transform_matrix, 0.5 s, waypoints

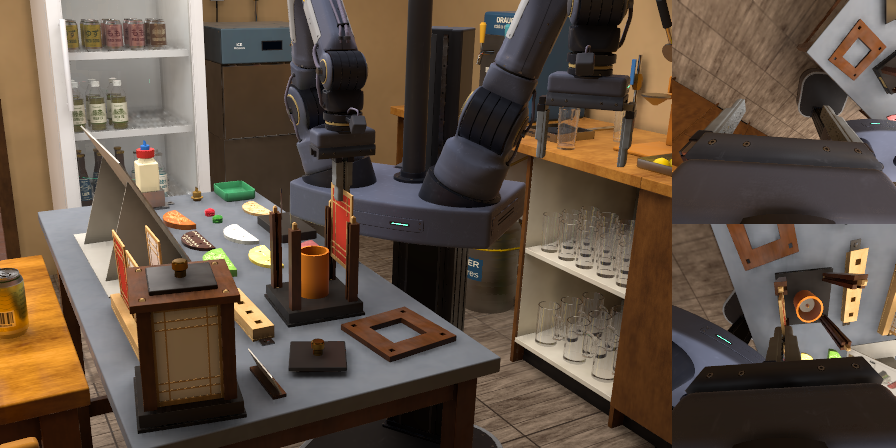R 321 6 216, 0 0 -100, 77 -64 0, 2. L 321 422 338, 0 0 -100, 0 -100 0, 110. Base. Camera 1488 630 584, -84 -46 -31, -48 88 1
right matrix: 0.636 0.772 -0.002 0.321 0.772 -0.636 -0.002 0.006 -0.003 0.000 -1.000 0.216; gripper: 0.002
left matrix: 1.000 0.000 -0.001 0.321 0.000 -1.000 0.000 0.422 -0.001 0.000 -1.000 0.338; gripper: 0.110
base: 0.000 0.000 0.000

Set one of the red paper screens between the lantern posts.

right matrix: 0.636 0.772 -0.001 0.321 0.772 -0.636 0.000 0.006 -0.001 -0.001 -1.000 0.166; gripper: 0.000
